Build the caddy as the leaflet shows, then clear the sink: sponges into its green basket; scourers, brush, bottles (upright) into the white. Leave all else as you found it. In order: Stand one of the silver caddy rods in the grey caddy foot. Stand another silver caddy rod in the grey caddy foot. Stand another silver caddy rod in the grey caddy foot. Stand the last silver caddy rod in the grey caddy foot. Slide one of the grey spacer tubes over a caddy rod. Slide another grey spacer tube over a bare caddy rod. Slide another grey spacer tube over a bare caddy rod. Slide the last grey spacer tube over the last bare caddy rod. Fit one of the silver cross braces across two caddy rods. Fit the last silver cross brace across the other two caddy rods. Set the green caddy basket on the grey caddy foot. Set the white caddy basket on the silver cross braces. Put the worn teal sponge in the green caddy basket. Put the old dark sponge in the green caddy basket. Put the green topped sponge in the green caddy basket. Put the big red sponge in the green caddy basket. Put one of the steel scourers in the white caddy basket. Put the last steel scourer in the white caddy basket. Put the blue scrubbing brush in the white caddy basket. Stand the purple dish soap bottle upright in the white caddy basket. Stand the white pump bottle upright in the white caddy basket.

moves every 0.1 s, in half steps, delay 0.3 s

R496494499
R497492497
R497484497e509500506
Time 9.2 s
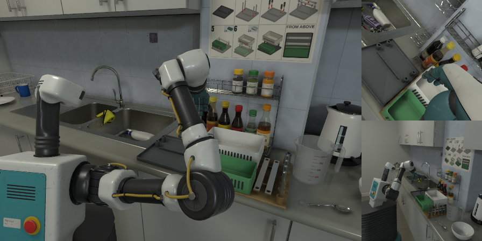C523 R510572427500600500514500599096t515488623i521606624m504606625r487607622l472604602e513580347

R497474495e515492508
R497466495502500499500e517484508
R495460497e517476508
R494452499e512462503
R497444497e505446495
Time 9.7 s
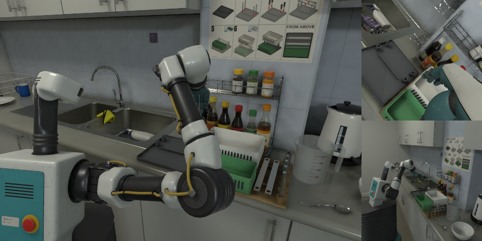C523 R510569426500600500514500599096t515488623i521606624m504606625r487607622l472604602e513578346

R496440499e492430484
R496444499e495436486
R496450499e507454498
R498454501e514466503
R498454501e514464503
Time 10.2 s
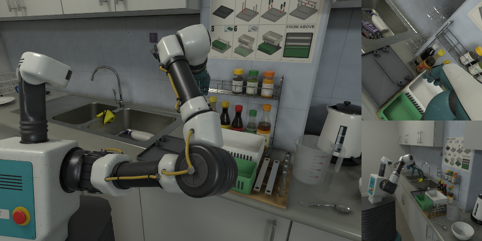C523 R510556426501600501514499599096t515488623i521606624m504606625r487607622l472604602e513563343

R496452501e512460501
R496448501e503450495
R496446501e500446492
R496448499e503450495
R498454501e510462500
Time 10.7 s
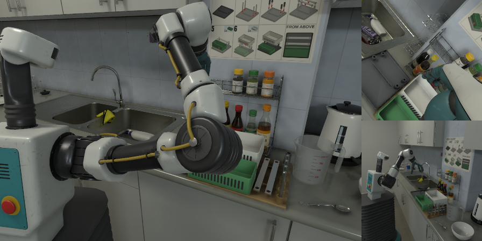C523 R510544426500600501514499599096t515488623i521606624m504606625r487607622l472604602e513549341

R497454503e506458499
R497452503e501450494
R496452501e505456497
R496454501e506458499
R497452503e503452497
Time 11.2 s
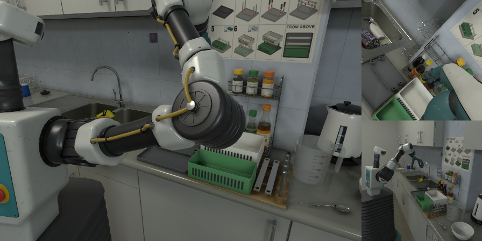C523 R510532426500600501514499599096t515488623i521606624m504606625r487607622l472604602e512533338

R497454503e500452498
R497454503e499452496
R497458503e504462499
R497458503500500500500e506462501
R497456503e504458501
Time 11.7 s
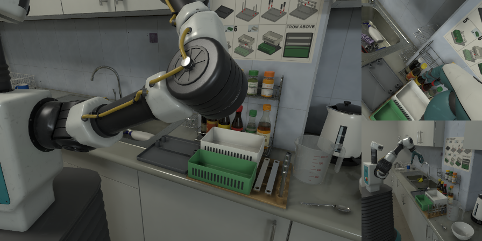C523 R510520426500600501514499599096t515488623i521606624m504606625r487607622l472604602e510518335

R497456503e504456499
R497458505e506462501
R497456505e504458501
R497454503e502456500
R497458503e508466502
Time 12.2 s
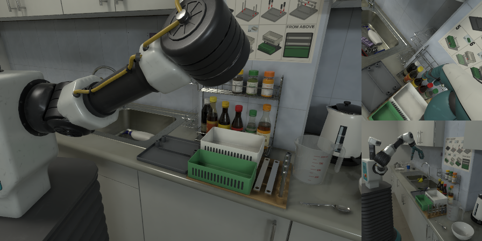C523 R510510426500600501514499599096t515488623i521606624m504606625r487607622l472604602e509504333

R497466505e519482509
R497476505e527498515
R497484503498500500500e520502511
R499492504e511504507
Re503504503
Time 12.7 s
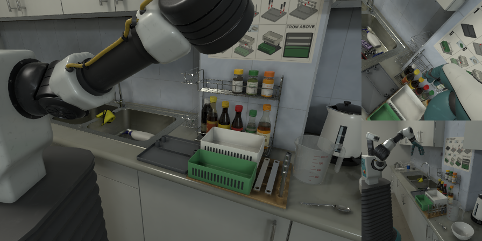C523 R510500426500600501514499599096t515488623i521606624m504606625r487607622l472604602e509493333

R495496503500500500500
hold
hold
B499501498
B490505489
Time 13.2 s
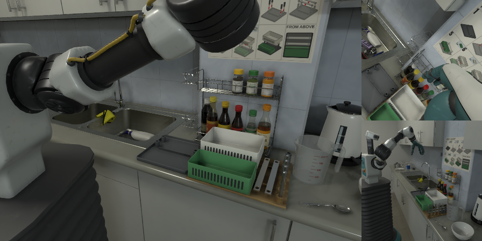C523 R510500427500600500514500599096t515488623i521606624m504606625r487607622l472604602e511492334

B476511474
B464517460
B459520454
B461519456
B472514468
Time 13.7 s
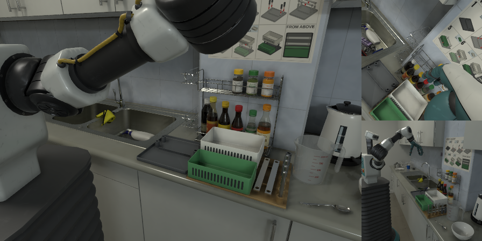C523 R510501417500600499519501598096t515488623i521606624m504606625r487607622l472604602e507492325

B487507484
hold
hold
hold
hold
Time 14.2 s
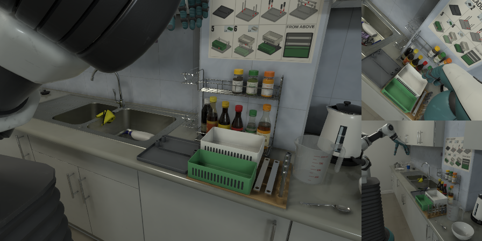C523 R502499386501600501530499595096t515488623i521606624m504606625r487607622l472604602e490492297

hold
hold
hold
hold
hold
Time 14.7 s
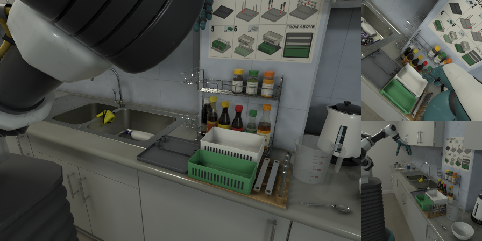C523 R504499388500600500530500595096t515488623i521606624m504606625r487607622l472604602e490492297

hold
Rm500499500
Ri498500500m500488501r500494501l500499500
Ri496500500m500457488r500467498l502482507
Ri495500500m502442464r502438474l505451500
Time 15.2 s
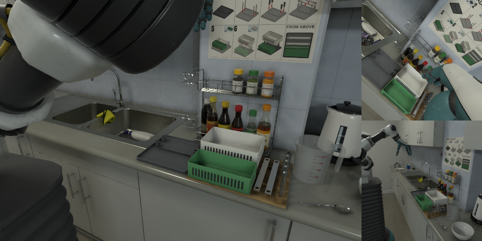C523 R504500389500600500530500595096t515488623i521606624m504606625r487607622l472604602e490492297

Rm502456455r502444453l507437475
Ri498500500m502480465r503469452l505456455
Rl503484458
Rm500498493l500499479
Rm500499495l501500496
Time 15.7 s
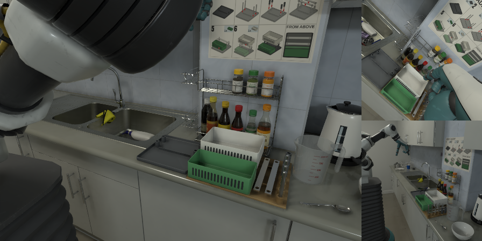C523 R504500388500600500530500595072t515488623i516604624m506546587r490542587l477544592e490492297

Rr501500498l501500498
R503496505500502500500
R511494507502504499500r500500498
R522492511504508499500r500500498
R534492514506512499500
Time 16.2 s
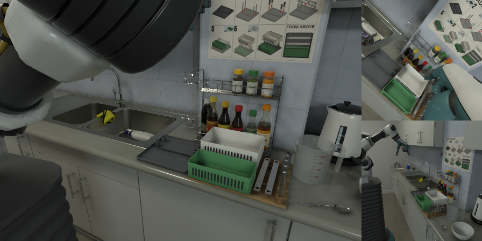C523 R504499388500600500530500595072t515488623i516606624m506543574r490540569l479539561e490492297

R546492515506514499500r500500498
R555494517508518500500
R564496517510522500500r500501499
R574500518510526500500
R582504518510530500500
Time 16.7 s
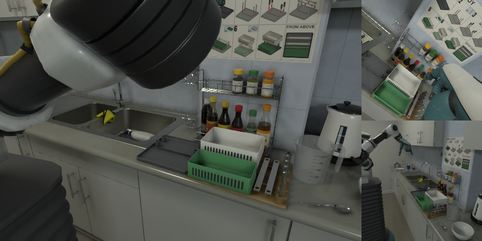C523 R513498391501600505539495592072t515488623i516606624m506543574r490540567l479539560e494496300

R586510519510534502500
R593520516511538505500
R598530513511542505500
R598542513509544506500
R596552511506548508500
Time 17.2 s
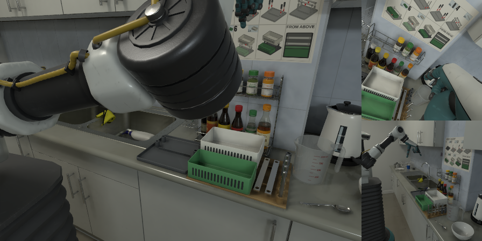C523 R535501395501599515563488577072t515488623i516606624m506543574r490540566l479539560e501506308

R591562505504550507500e517568556
R583574504502550507500e516578563
R576584502500548508500e510574560
R566592499498548510500e503568556
R554594497496550509500
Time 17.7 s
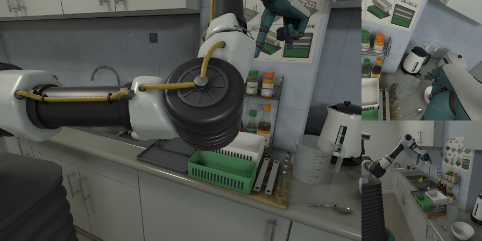C523 R561515397501598522590490543072t515488623i516606624m506543574r490540566l479539560e508523322

R545598494494548507500
R532600493490546506500
R521596491488542505500
R510592494487538503500
R502584492487536501500
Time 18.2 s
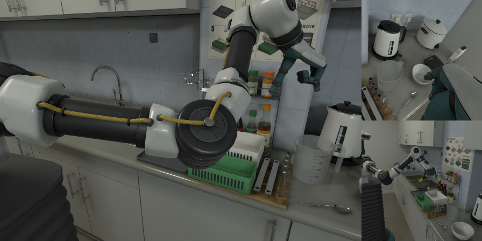C523 R577541396501598519600498501072t515488623i516606624m506543574r490540566l479539560e509541337

R496576493487532501500
R491566494487528501500
R489556495487522501500
R488546497490518500500
R488536497492514500500
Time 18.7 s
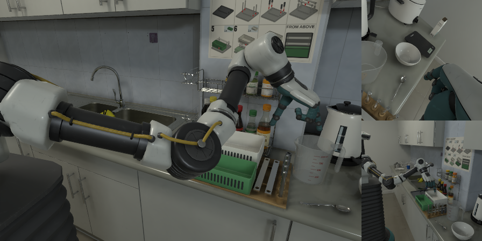C523 R580565394503600508595500468072t515488623i516606624m506543574r490540566l479539560e505556348

R488524497494512501500
R493512496496508499500
R494504499
R496500499498500500500
hold
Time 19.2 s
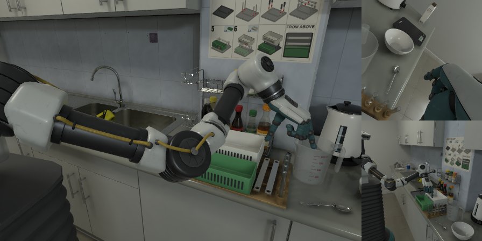C523 R578576393503600499589497454072t515488623i516606624m506543574r490540566l479539560e501563354

hold
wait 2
R497494497
R495492497
R495492497
R495494497
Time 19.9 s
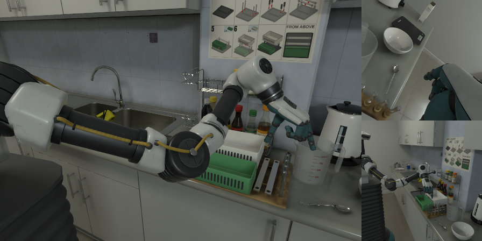C523 R577576393503600498589497454072t515488623i516606624m506543574r490540566l479539560e500564355

hold
hold
hold
R500516500t500510502i500490502
R502536500t500512501i500489501
R502558499t500512501i500487501
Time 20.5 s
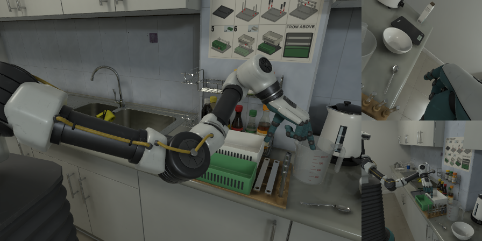C523 R577576393503600498589496454072t515488623i516606624m506543574r490540566l479539560e500564354

R502566499t500511500i500489500
R500556500t500511500i500487500
R496538499t500512500i500488500
R496518499t500511500i500489500
Rt500510500i500488500
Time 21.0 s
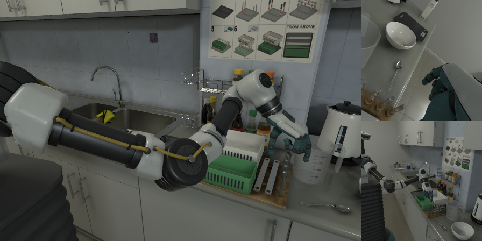C523 R578587393503600498589497454050t515502625i516590625m506543574r490540566l479539560e498567352

Rt500509500i500488500
Rt500509500i500495500
Rt500502500
Rt501510498i501488497m500500499r500500499l500500499
Rt500504500i499497500m500501500r499500500l500501500
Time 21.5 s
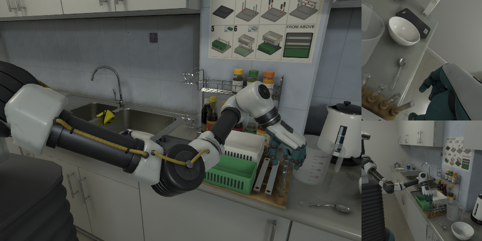C523 R578593393503600498589497454024t515518625i516571626m506543574r490540566l479539560e497569352

Rt501512497i501489497m500500499r500500499l500500499
Rt499499500i499505501m500500501r500500501l500500501
Ri499504501m500500501
hold
R497510497t500498501
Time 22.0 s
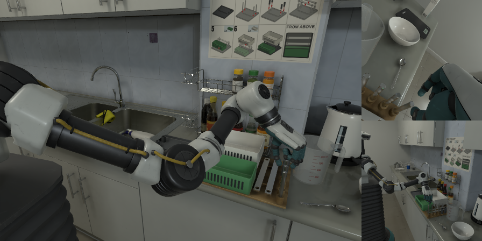C523 R578593393503600498589496454010t516528624i516563625m506543573r490540566l479539559e497569352

R497530497r500500499l500500499
R496542499
R498540500
R498526500
R496508499
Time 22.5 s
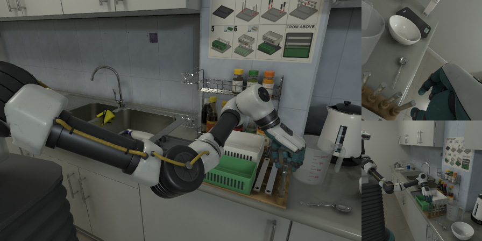C523 R578596393503600498589497454014t515526624i515567626m506543574r490540567l479539560e497571351

hold
hold
Rt500503500i500497500
Rt500505500i500494500
Rt500505500
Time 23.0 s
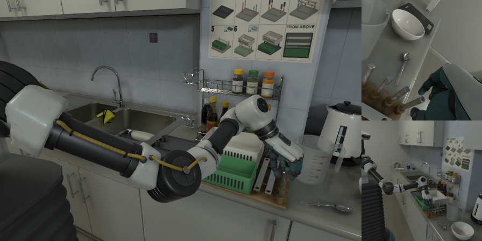C523 R578603393503600498589496454014t515526624i515567626m506543574r490540566l479539559e495573351

Rt500505500i501494500
Rt500504500i501494500
Rt500504500i501494500
Rt500504500i501494500
Rt500501499i500497499
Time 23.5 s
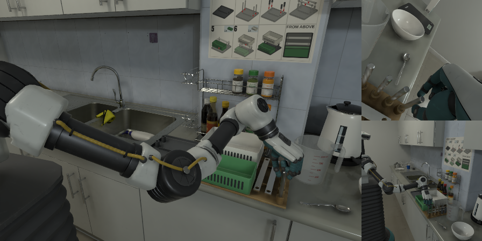C523 R578603393503600498589496454005t515532624i516560626m506543574r490540566l479539559e495573351

Rt500505498i501494497m500500499r500500499
Rt500510497i501490496m500500497r500500497l501500497
Rt501511497
R496482499m500500497r500500497
R496460499m500500497r500500497l501500497
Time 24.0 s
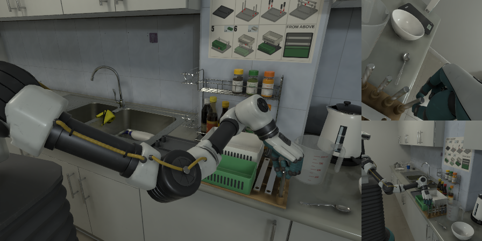C523 R578603393503600498589496454001t515533624i516556625m506544574r490540565l479539559e495573351

R496444499m500500497
R495440503502498500500m500500497r500500497
R482438524504492501500m500500497r500500497l500500498
R463436553507482504500
R443440575509470506500m500500497r500501498l500501498
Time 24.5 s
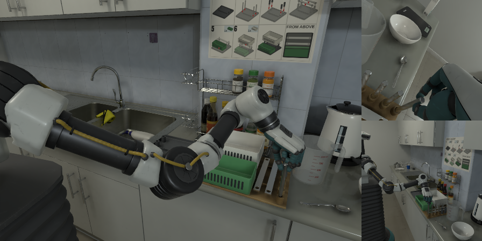C523 R578595393503600498589497454000t515534624i516556626m506544569r490540561l479539555e497571351

R429444588509462506500
R421456590507458506500m500500497r499501499l500501499
R414462591507454506500
R411470590505450505500m500501498r499501499l500501499
R409476589504446507500
